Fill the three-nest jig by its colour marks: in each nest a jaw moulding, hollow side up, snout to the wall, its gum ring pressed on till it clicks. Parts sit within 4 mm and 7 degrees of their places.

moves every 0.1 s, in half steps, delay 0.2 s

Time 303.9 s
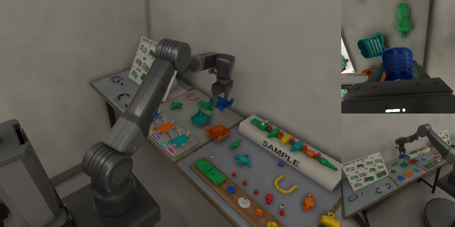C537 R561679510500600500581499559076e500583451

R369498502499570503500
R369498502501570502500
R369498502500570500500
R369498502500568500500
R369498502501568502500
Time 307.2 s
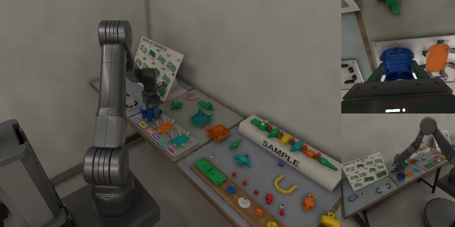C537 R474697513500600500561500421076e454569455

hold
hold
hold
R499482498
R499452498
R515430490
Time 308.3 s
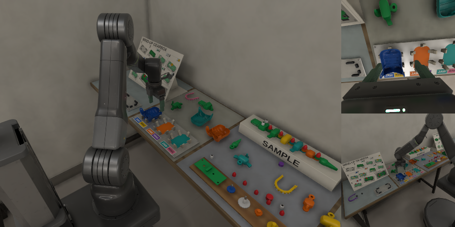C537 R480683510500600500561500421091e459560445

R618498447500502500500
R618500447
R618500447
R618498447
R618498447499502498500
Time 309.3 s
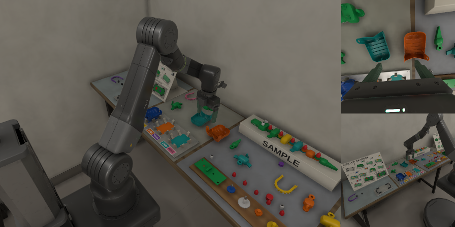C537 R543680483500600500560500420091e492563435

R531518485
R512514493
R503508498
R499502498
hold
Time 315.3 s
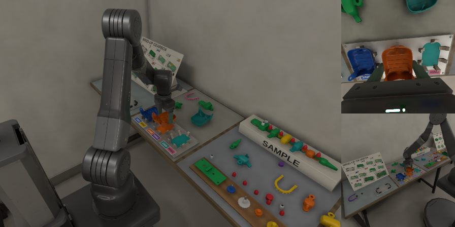C537 R492688489500600500561500421076e464556439

R499526498
R499520498
R500520496
R501512497
hold
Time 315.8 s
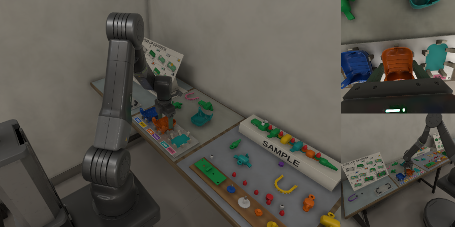C537 R492696489500600500561500421076e465560444

hold
R499500498500500500515
hold
hold
hold
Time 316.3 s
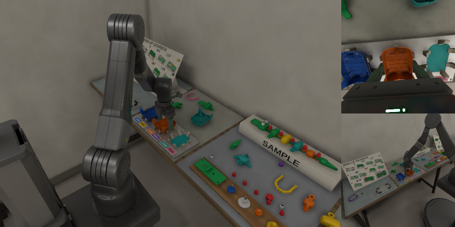C537 R492697489500600500561500421078e466561445

R501482497
R501450497
R518426487500502500500
R544420465500508500500
R572438445500524500492
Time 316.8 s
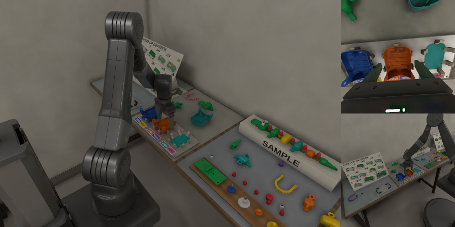C537 R493691488500600500561500421091e465559442

R592466432500550500500
R602490426500572500500
R606498421500584500500
R606498421499590498500
R605498422499592498500
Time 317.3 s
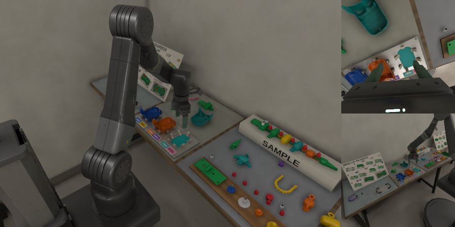C537 R512681475500600500532500405083e473552428

R605500422499592498500
R605500422499590498500
R605500422499590498500
R605500422500592500500
R605498422499592498500
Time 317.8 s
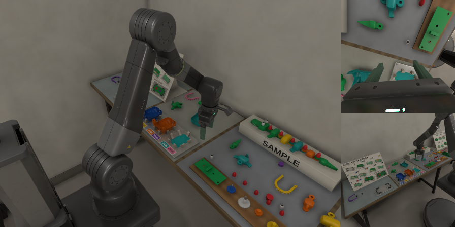C537 R543680452500600500443500418083e488553420

R605498422499590498500
R604498425499590498500
R604500425499590498500
R604500425499590498500
R605498422499592498500
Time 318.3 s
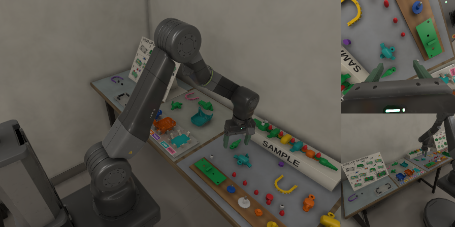C537 R571680432499600500401499488083e505558412

R605498422499592498500
R603500423499590498500
R599506428499582498500
R594516431499570498500
R575526443499550498500
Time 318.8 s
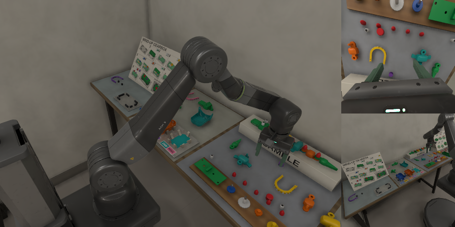C537 R597681413499600500420499560083e522568403

R546532464501526497500
R521528484501510497500
R507518496
R500510500
hold
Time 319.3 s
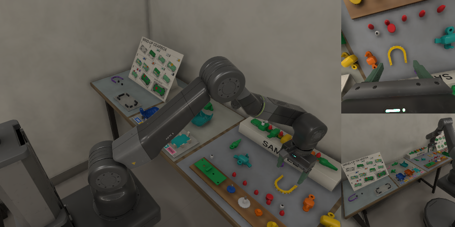C537 R614688400500600500450500586083e535580398

hold
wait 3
R495498503
hold
hold
hold
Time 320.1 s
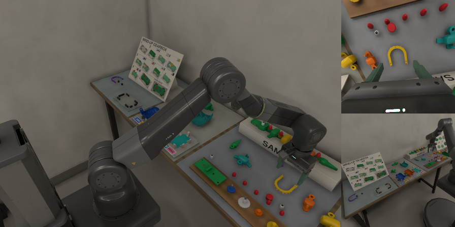C537 R614689401500600500449500586083e535581398

R500524500500492500500
R502548499500488500500
R500556500500490500500
R500546500500494500500
R497532499500496500500
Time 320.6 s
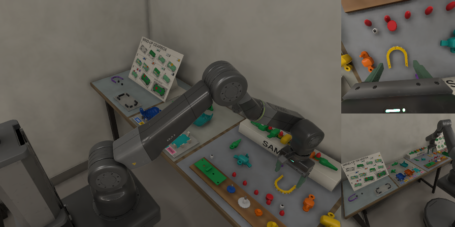C537 R614694401500600500445500584083e537584398

R497522499
R497512499
R498508501
hold
hold
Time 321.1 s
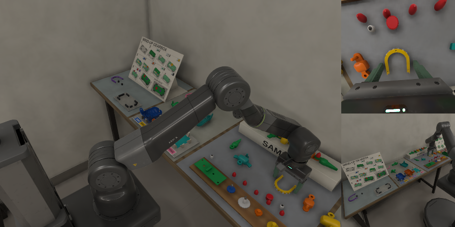C537 R614703401500600500443500582083e540588399

R497498499500500500477
hold
hold
hold
hold
hold
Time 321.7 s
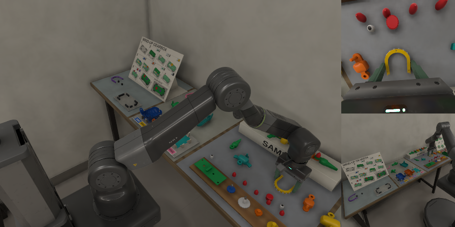C537 R614703401500600500443500582068e540589399

hold
R497498502500500500490
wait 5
R497466499
R495432503
R476406518499494498500
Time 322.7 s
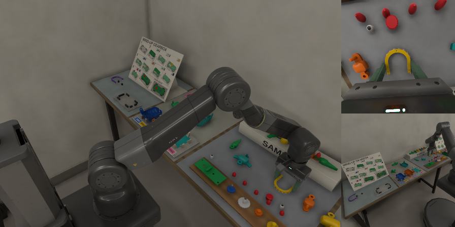C537 R614704401499600500443500582067e540589399

R451406535500486500500
R425430557500468500500
R407464573500450500500
R398488581500436500500
R396496582500430500500
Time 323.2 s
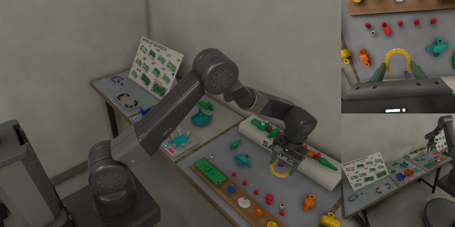C537 R605684408500600500433500574067e528573401

R396498582501426502500
R394498583501426502500
R395498581500426500500
R395498581500426500500
R395498581501426502500
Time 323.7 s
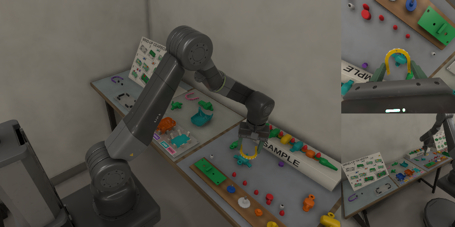C537 R578682430500600500402500519067e511562411

R396498582501426502500
R396500582500428500500
R397498580500428500500
R397498580501426502500
R398498581501426502500
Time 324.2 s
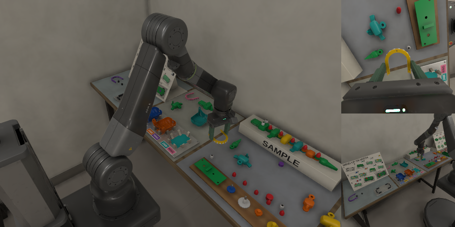C537 R553682450501600500409500458067e495556421

R397500580501426502500
R397500580501426502500
R398498581500426500500
R396498582500428500500
R395498581501428502500
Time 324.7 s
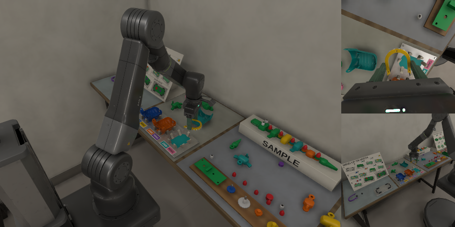C537 R523682474500600500463500407067e479554430

R397498580501426502500
R399498580501426502500
R398500579501430502500
R402502576501442502500
R409504569500458500500
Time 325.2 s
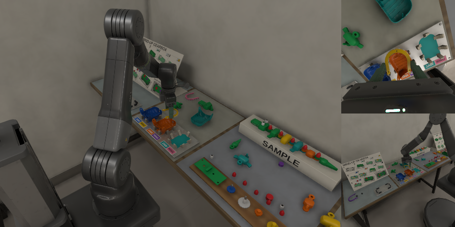C537 R495682496500600500530500405067e465557439

R433510552500476500500
R457514532501488502500
R479512516
R492508505
R497504499
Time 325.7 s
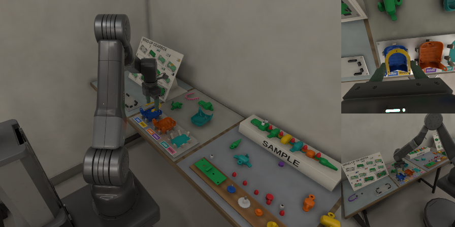C537 R474685512500600500561499421067e454562448

hold
hold
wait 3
R502498496
hold
hold
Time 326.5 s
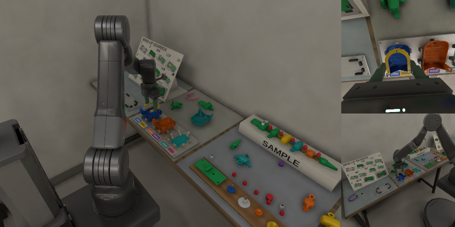C537 R473686513500600500561500421067e454563449

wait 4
R501510494
R501520494500502500500
R501522497
R501518497
R501512497
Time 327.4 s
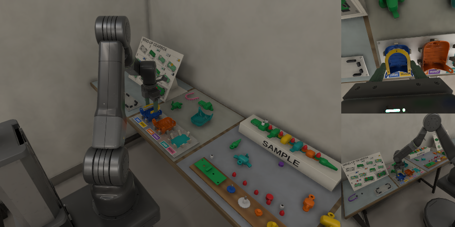C537 R474688512500600500561500420067e454564450

R501508497
R499504498
R499504498
R501506497
R501508497
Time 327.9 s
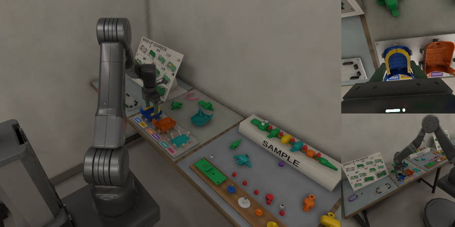C537 R474692512500600500560500420067e454566452

R501506497
hold
hold
R501506497
R501514497
R501520497
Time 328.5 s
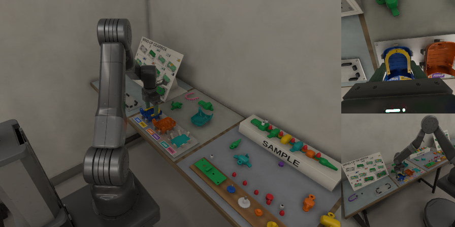C537 R474693513500600500560500420067e454567453

R500528496
R500530496
R500534496
hold
R500532496
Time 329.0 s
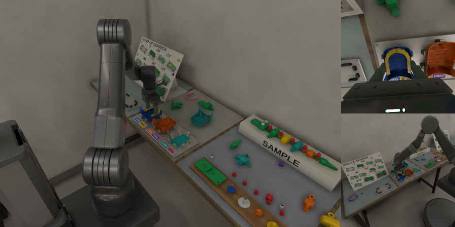C537 R474694513500600501560500420067e454567453

R500522496
R500512496
R500504496
R500496496
R500492496
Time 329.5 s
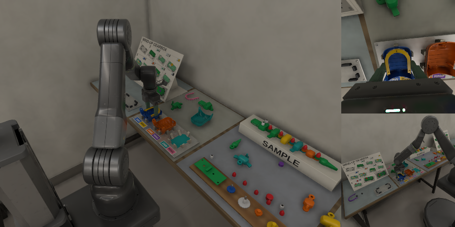C537 R474694513500600501560500420067e454567453

R501490497
R501492497
hold
hold
hold
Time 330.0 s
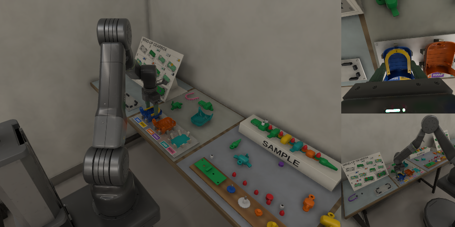C537 R474693513500600500560500420067e454566452

R499502498
R499506498502500499515
R501506497
R501502497
hold
hold
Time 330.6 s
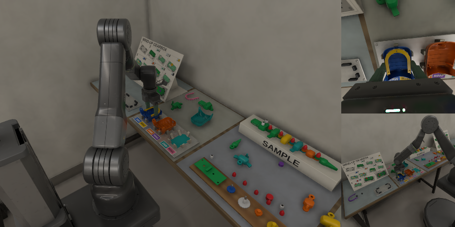C537 R474694513500600500560500420067e454567453

hold
R499492498
R499464498
R499434498
R501424497
R501434497
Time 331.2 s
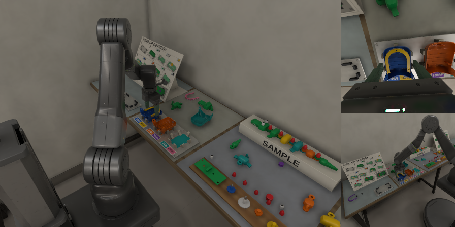C537 R474691513500600500560500420082e454565451

R501460497
R499484498
hold
hold
hold
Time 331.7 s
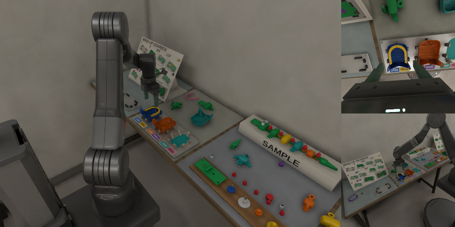C537 R474678512500600500560500420082e454559444

B500505500
B500513500
B500522501
B500531501
B500540501
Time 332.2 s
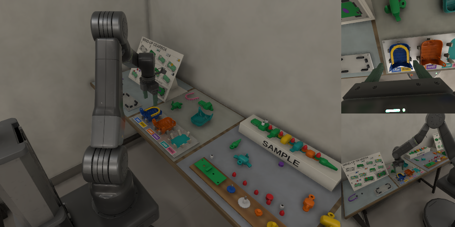C537 R472678515500600500560500420082e452559446

B500547501
B500554501
B500559501
B500564502
B501567502
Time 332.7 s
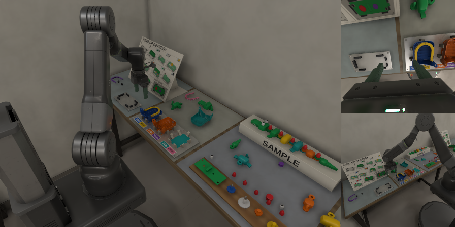C537 R456678534500600500561500421082e439559464

B501569502
B500570502
B500571502
B500570502
B500567502
